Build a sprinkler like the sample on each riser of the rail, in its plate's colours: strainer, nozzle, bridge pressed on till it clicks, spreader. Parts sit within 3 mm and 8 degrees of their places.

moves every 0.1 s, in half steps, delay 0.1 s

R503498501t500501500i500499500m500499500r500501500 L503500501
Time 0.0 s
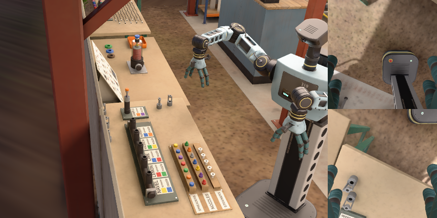C532 R553753725500600500567500426112t519434631i519566631m481566631r481434631e607704779 L636736563500600500433500574112t519566631i519434631m481434631r481566631e710694577

R503500501t500512500i500488500m500488500r500512500 L517494494
R503502501 L539486480
Rt500511499i500489499m500489499r500511499 L569482464
R504500500t500511499i500490499m500490499r500510499 L598484450
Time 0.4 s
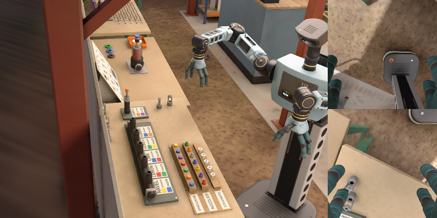C532 R553753725500600500567500426094t519445631i519555632m481555632r481445632e607704779 L639735561500600500433500574112t519566631i519434631m481434631r481566631e712694577

Rt500512500i500489500m500489500r500511500 L616490440
Rt500513500i500488500m500488500r500512500 L623496437
Rt500513500i500488500m500488500r500512500 L624500434e589526497
Rt500512500i500488500m500488500r500512500 L622504435e581528501
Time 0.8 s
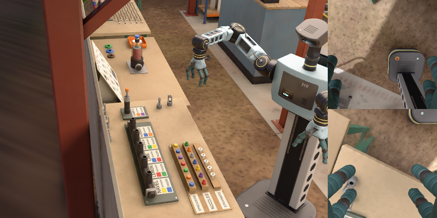C532 R553753725500600500567500426067t519460631i519543631m481543631r481457631e607704779 L657733551499600500433499574112t519566631i519434631m481434631r481566631e726697574

Rt500512500i500488500m500488500r500512500 L608510444e569528503
R503500501t500512500i500488500m500488500r500512500 L588518457
Rt500505500i500488500m500488500r500512500 L558516472
Rt500505500i500495500m500495500r500505500 L530510484
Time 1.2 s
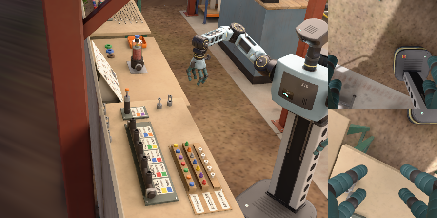C532 R553753725500600500567500426038t519475631i519529631m481529631r481471631e607704779 L674735542499600500433499574112t519566631i519434631m481434631r481566631e739702575

Ri500495500m500495500r500505500
Rt500505499i500493498m500493498r500507498 L503500501
Rt500514495i500478492m500478492r500522492
Rt500505499i500492498m500492498r500508498
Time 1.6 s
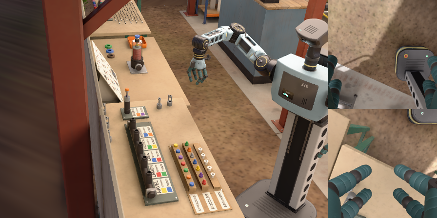C532 R553753725500600500567500426025t519480630i519521630m481521630r481479630e607704779 L677736540500600500433500574112t519566631i519434631m481434631r481566631e741704575

Rt500496502i500504502m500504502r500496502
Rt500492503
R504498503 L503498501
hold
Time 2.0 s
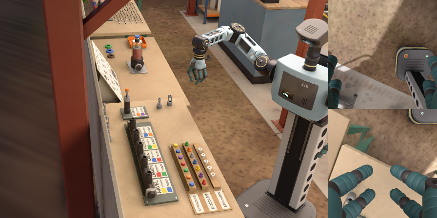C532 R553753725500600500567500426023t519480631i519519631m481519631r481481631e607704779 L677736540500600500433500574112t519566631i519434631m481434631r481566631e741704575

Ri500502500m500502500r500498500
hold
R503498501
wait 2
B505500498
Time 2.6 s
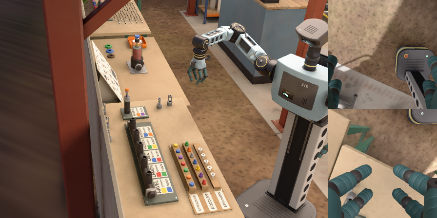C532 R554753725500600500567500426027t519479631i519522631m481522631r481478631e608703779 L677736540500600500433500574112t519566631i519434631m481434631r481566631e741704575

B512500496
L500500500 B521500492
B528500489
B536500486
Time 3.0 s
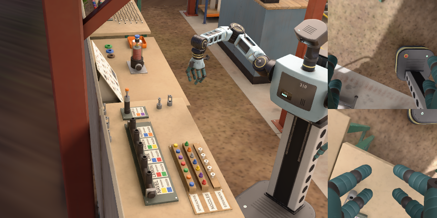C532 R550753724500600500566500425027t519479631i519522631m481522631r481478631e605704777 L671736537500600500434500575112t519566631i519434631m481434631r481566631e737704571

B543500485
B549500482
B554500480
B558500478
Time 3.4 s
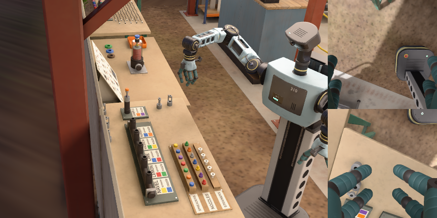C532 R538753718500600500563500422027t519479631i519522631m481522631r481478631e597704770 L650736526500600500437500578112t519566631i519434631m481434631r481566631e719704558

B561500478
B563500477
B565499476
B565499476
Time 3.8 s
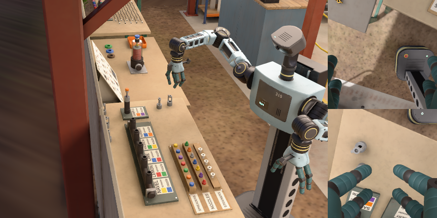C532 R521753711500600500557500418027t519479631i519522631m481522631r481478631e583704759 L620736513500600500442500582112t519566631i519434631m481434631r481566631e692704541

B563499476
B560500477
B557500479
B553500481
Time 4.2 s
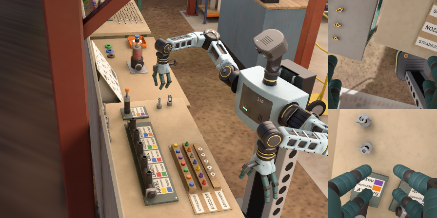C532 R503753706500600500552500414027t519479631i519522631m481522631r481478631e569703750 L589736501500600500448500585112t519566631i519434631m481434631r481566631e663704524

B547500483
B541500484
B534500487
B527500490
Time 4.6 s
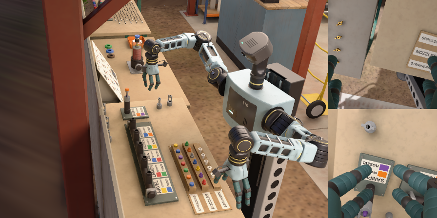C532 R490753703500600500548500412027t519479631i519522631m481522631r481478631e557703743 L566736494500600500452500588112t519566631i519434631m481434631r481566631e640704513

B518500493
B510500496
hold
hold
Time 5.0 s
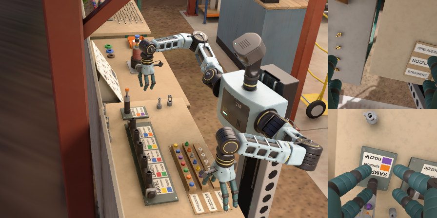C532 R486753702500600500546500411027t519479631i519522631m481522631r481478631e553703741 L557736492500600500454500589112t519566631i519434631m481434631r481566631e629704509

hold
hold
hold
hold
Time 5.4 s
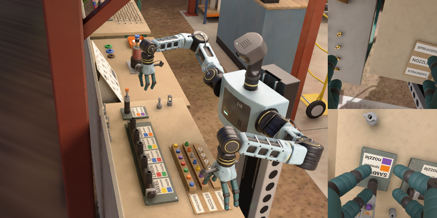C532 R486753702500600500546500411027t519479631i519522631m481522631r481478631e552703741 L558736492500600500454500589112t519566631i519434631m481434631r481566631e629704509

hold
hold
R503472501
R503446501
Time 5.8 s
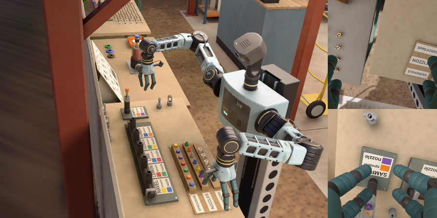C532 R486753702500600500546500411027t519479631i519522631m481522631r481478631e552703740 L558736492500600500454500589112t519566631i519434631m481434631r481566631e629704509

R503432501
R503436501e492490493
R503456501e495488494
hold
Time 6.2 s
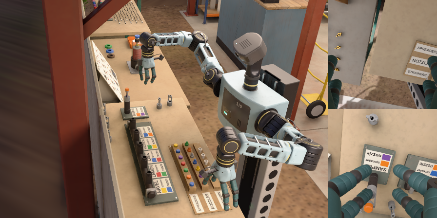C532 R486742702500600500546500411027t519479631i519522631m481522631r481478631e551703740 L558736492500600500454500589112t519566631i519434631m481434631r481566631e629704509

hold
hold
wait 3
R503502496498500501500
R497512486494498501500e490516503
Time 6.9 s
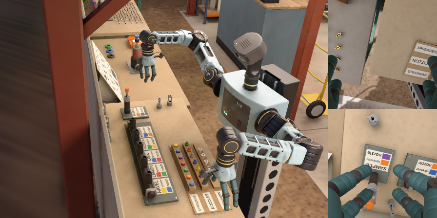C532 R486741702500600500546500411027t519479631i519522631m481522631r481478631e551702739 L558736492500600500454500589112t519566631i519434631m481434631r481566631e629704509

R493526470487494500500e479534504
R487540448479488499500e466552504
R485550422472484499500e454570501
R483556392465478498500e441584494
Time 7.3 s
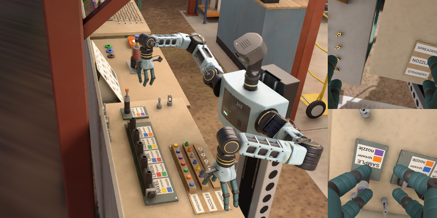C532 R484745696500600492550493414027t519479631i519522631m481522631r481478631e548706740 L558736492500600500454500589112t519566631i519434631m481434631r481566631e629704509

R485554357459472499500e425592480
R493548321455464501500e412596460
R507534287454458501500e399594440
R529516260454450503500e393586415
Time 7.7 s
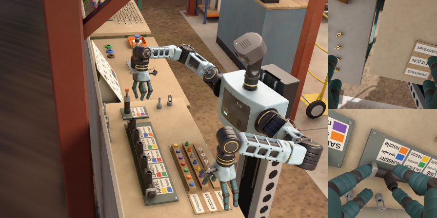C532 R482755671505595470563474427027t519479631i519522631m481522631r481478631e536721737 L558736492500600500454500589112t519566631i519434631m481434631r481566631e629704509

R557492239456442507500e389566389
R592472228461436511500e388542362
R627454232466432517500e396516342
R662446250473430521500e411486332
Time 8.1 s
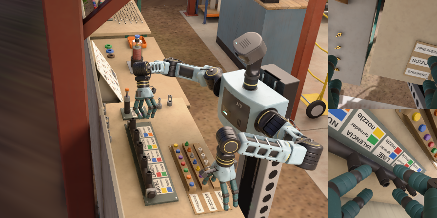C532 R491754627515586452584463460027t519479631i519522631m481522631r481478631e517734720 L558736492500600500454500589112t519566631i519434631m481434631r481566631e629703509

R690448279479428524500e431464326
R706458315484430526500e453444326
R712472353488432529500e477434329
R706490389493438530500e497426346
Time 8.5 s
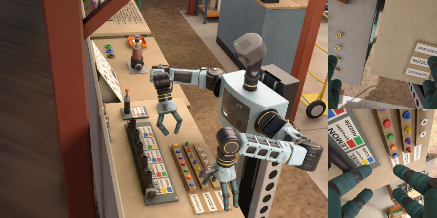C532 R522746589524584451596474502027t519479631i519522631m481522631r481478631e504729691 L558736492500600500454500589112t519566631i519434631m481434631r481566631e629704509

R691506422496444531500e513428363
R668520450499452530500e525432382
R637526470500460527500e530442401
R607530485502468521500e530452424
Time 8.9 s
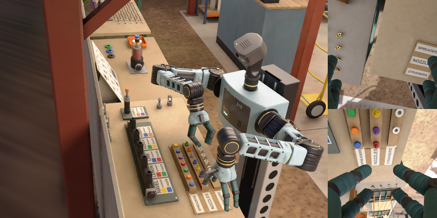C532 R553747575523588458594491533027t519479631i519522631m481522631r481478631e505717666 L558736492500600500454500589112t519566631i519434631m481434631r481566631e629704509

R576526495502476517500e525468444
R547518500501484511500e517480467
hold
hold
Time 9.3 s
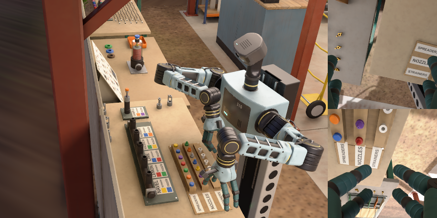C532 R566751573519591463589500546027t519479631i519522631m481522631r481478631e509710655 L558736492500600500454500589112t519566631i519434631m481434631r481566631e629704509

hold
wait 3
R500500504
hold
hold
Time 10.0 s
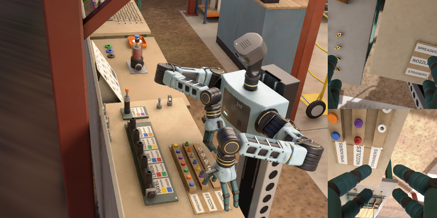C532 R566751573519591462589500546027t519479631i519522631m481522631r481478631e509709654 L558736492500600500454500589112t519566631i519434631m481434631r481566631e629704509

hold
hold
R497530508
R496566513
R494604514
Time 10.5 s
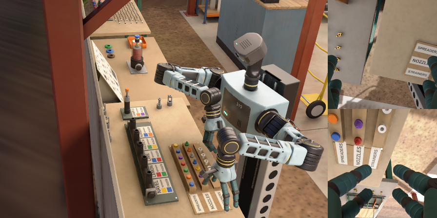C532 R566752573519591462589500546027t519479631i519522631m481522631r481478631e509710655 L558736492500600500454500589112t519566631i519434631m481434631r481566631e629704509

R498618510
R503612501
R508590494
R508554494
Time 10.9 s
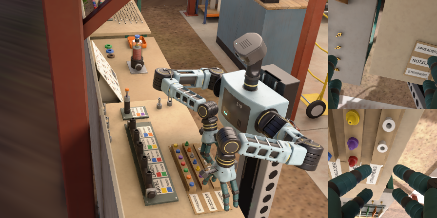C532 R565771575520591462589500546027t519479631i519522631m481522631r481478631e507718655 L558736492500600500454500589112t519566631i519434631m481434631r481566631e629704509

hold
hold
hold
R503516496
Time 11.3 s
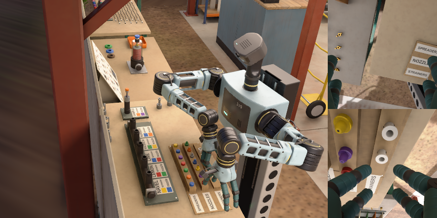C532 R566778573520591463589500546027t519479631i519522631m481522631r481478631e508721653 L558736492500600500454500589112t519566631i519434631m481434631r481566631e629704509

R506534490
R508544489
R505540493
R504526498
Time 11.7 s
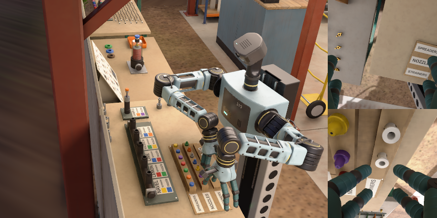C532 R567782572519591463589500546027t519479631i519522631m481522631r481478631e508724652 L558736492500600500454500589112t519566631i519434631m481434631r481566631e629704509

hold
hold
Rt500505500i500495500m500495500r500505500
hold
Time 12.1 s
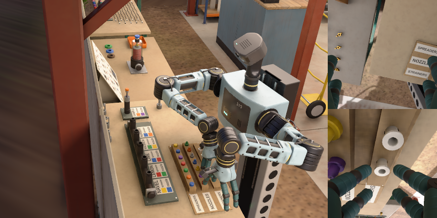C532 R567786571520591463589500546027t519479631i519522631m481522631r481478631e509725651 L558736492500600500454500589112t519566631i519434631m481434631r481566631e629704509

Rt500505500
Rt500504500i500495500m500495500r500505500
Rt500504499i500495499m500495499r500505499
Rt500508497i500488496m500488496r500512496
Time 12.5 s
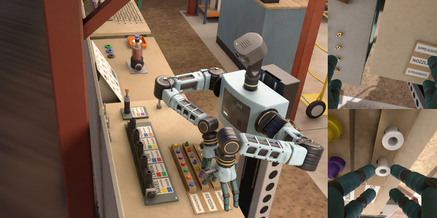C532 R567786571519591462589500546017t519484631i519517631m481516631r481484631e509725651 L558736492500600500454500589112t519566631i519434631m481434631r481566631e629704509

Rt500512494i500481491m500483492r500517492
hold
R501496502t500512496i500481492m500491496r500509496
R499476503t500512496i500481492m500491496r500509496
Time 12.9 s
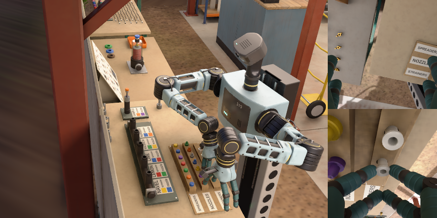C532 R567786571519591462589500546013t519486630i519515631m481506627r481494627e509725651 L558736492500600500454500589112t519566631i519434631m481434631r481566631e629704509

R496450502
R476430497
R451422487i500482493m500492497r500508497
R419428479t500511496i500483493m500493497r500507497
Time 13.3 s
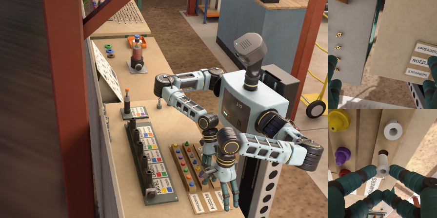C532 R566779571519591462589500546013t519486631i519515631m481506627r481494627e508722652 L558736492500600500454500589112t519566631i519434631m481434631r481566631e629704509

R398438472t500510496m500494497r500506497
R385450469t500509497i500485494m500496498r500504498
R380458467t500508498i500487495m500497499r500503499
R380462467t500507498m500498499r500502499
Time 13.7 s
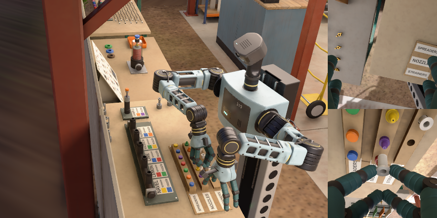C532 R550768567520591463589500546013t519486631i519516631m481506628r481494628e507720656 L558736492500600500454500589112t519566631i519434631m481434631r481566631e629704509

R380464467i500488496m500499499r500501499
R380466467t500506498i500491497m500501500r500499500
R379468466t500504499i500493498m500502501r500498501
R377470467i500493498m500503501r500497501
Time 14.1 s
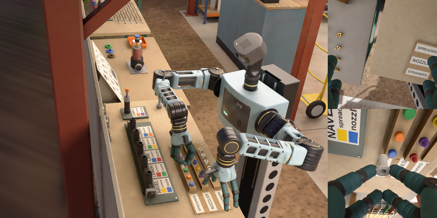C532 R530762561520591463589499546014t519486631i519516631m481507628r481493628e507720657 L558736492500600500454500589112t519566631i519434631m481434631r481566631e629704509

R377474467
R382482468i500494498m500502501r500498501
R395490471t500504499m500502501r500498501
R422508479
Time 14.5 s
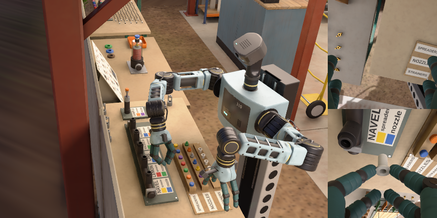C532 R508757555521591463588499547014t519486631i519516631m481510629r481490629e509719650 L558736492500600500454500589112t519566631i519434631m481434631r481566631e629704509

R452520489
R478520496t500503498i500495498m500501500r500499500
Rt500503499i500496499m500502501r500498501
Rt500502499
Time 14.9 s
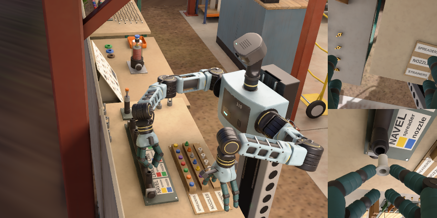C532 R498760552520591463589499546015t519485631i519516631m481511630r481489630e512720644 L558736492500600500454500589112t519566631i519434631m481434631r481566631e629704509

Rt500505498i500491497m500497499r500503499
Rt500508497i500487495m500492497r500508497
R502502504m500493497r500507497
R501506502
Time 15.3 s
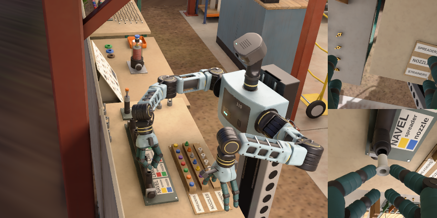C532 R497760551520591462589500546014t519486631i519516631m481509629r481491629e512720644 L558736492500600500454500589112t519566631i519434631m481434631r481566631e629704509

R501512502t500507498i500489496m500499499r500501499
R503514501t500506498i500490497
R502516504m500500501
R502520504r500500501
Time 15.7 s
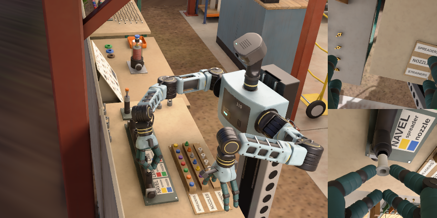C532 R497762551520591463589500546014t519486631i519516631m481507628r481493628e512721644 L558736492500600500454500589112t519566631i519434631m481434631r481566631e629704509

R500524504m500499500
R502526504t500505498i500491496m500500499
R502522504t500504499i500492497m500502500r500498500
R502514504t500503499i500494498m500503501r500497500
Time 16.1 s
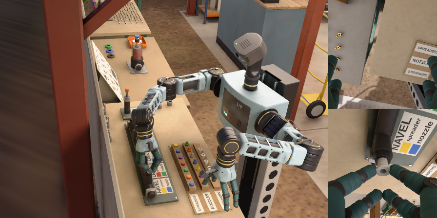C532 R497766551519591462589500546014t519486631i519516631m481507629r481492629e512723644 L558736492500600500454500589112t519566631i519434631m481434631r481566631e629704509

hold
Rt500505498i500492497m500499500r500501500
Rt500507497i500489496m500496498r500504498
Rt500508497i500487495m500494497r500506498
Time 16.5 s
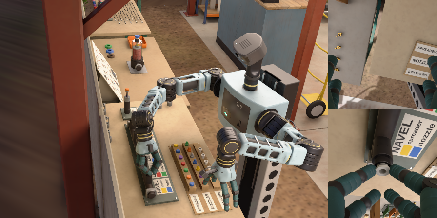C532 R497768551520591463589500546014t519485631i519516631m481510629r481490629e512724645 L558736492500600500454500589112t519566631i519434631m481434631r481566631e629704509

Rt500506499i500490497m500497499r500503499
R501500502t500502500i500497499m500501501r500499501
R502502504t500499500i500501500m500503501r500497501
Rt500497500i500503500m500505501r500495501
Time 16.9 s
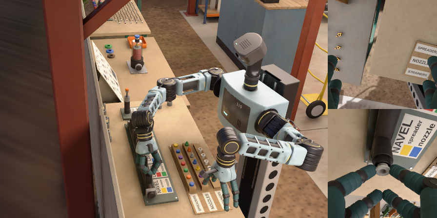C532 R497768551519591462589500546014t519485631i519516631m481507628r481493628e512724645 L558736492500600500454500589112t519566631i519434631m481434631r481566631e629704509

R502502504t500495500i500505500m500507501r500493501
Rt500493499i500506499m500510501r500491501
R502498504t500496500i500503500m500509502r500491502
R509482509500498500500t500498500
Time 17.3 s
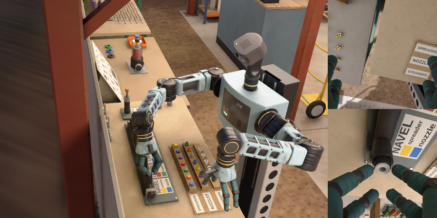C532 R497768551519591462589500546024t519480631i519521631m481514630r481486630e512724645 L558736492500600500454500589112t519566631i519434631m481434631r481566631e629704509

R521468514500496500500m500504501r500496501
R550468531500488500500
R579480545500480500500r500498500
R605496560500472500500
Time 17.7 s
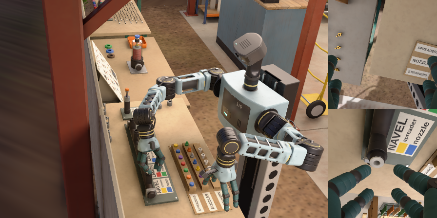C532 R500765553520591463588500548028t519478631i519522631m481521631r481480631e510723647 L558736492500600500454500589112t519566631i519434631m481434631r481566631e629704509

R617506566500466500500
R623512569501460497500e482506552
R624516571501458497500
R624518571501456497500
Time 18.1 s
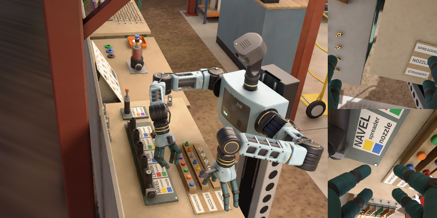C532 R519765563526591467578501563027t519478631i519522631m481521631r481478631e506723657 L558736492500600500454500589112t519566631i519434631m481434631r481566631e629704509

R624520571502456499500
R623520569502456499500
R623522569502458499500
R622528567501460497500
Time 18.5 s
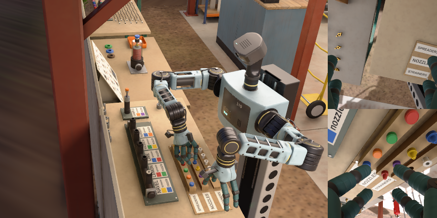C532 R540768574533591474560501580027t519478631i519522631m481521631r481478631e505724663 L558736492500600500454500589112t519566631i519434631m481434631r481566631e629703509

R617534561501464497500
R594544546501474497500
R566546527502482499500
R536536513
